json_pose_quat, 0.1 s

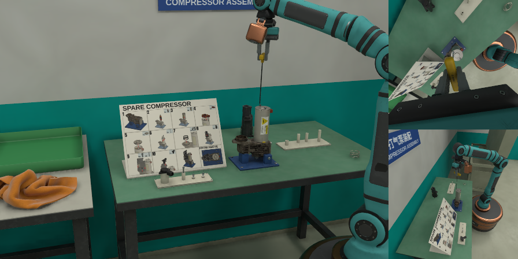R 549 185 1191, 0 1 -100, -69 -72 -1, 17. Camera -814 1163 1444, 85 -42 -32, -44 -90 0
{"arm": {"position": [0.549, 0.185, 1.191], "rotation": [0.005, -0.928, 0.373, 0.002], "gripper": 0.017}}

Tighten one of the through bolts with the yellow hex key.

{"arm": {"position": [0.550, 0.185, 1.190], "rotation": [0.000, -0.997, 0.082, 0.006], "gripper": 0.000}}
